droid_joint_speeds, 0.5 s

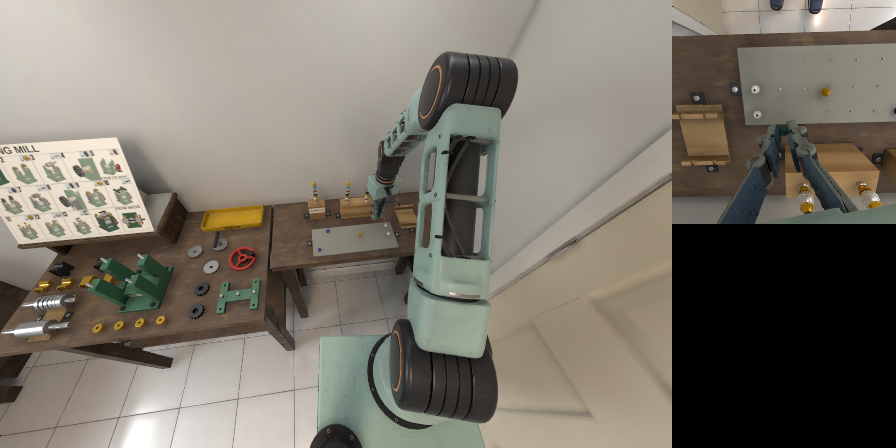R joints 9 46 7 95 -7 38 -18, 562 -36 72, 2 0 -100, -34 94 0, 13. Torso joints 414. Base. Camera -5 133 733, 62 -1 -79, -2 -100 0

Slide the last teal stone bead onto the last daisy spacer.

[-0.09, -0.18, 0.04, -0.42, 0.05, 0.61, 0.05, 0.93, 0.000, 0.000, 0.000, 0.000]
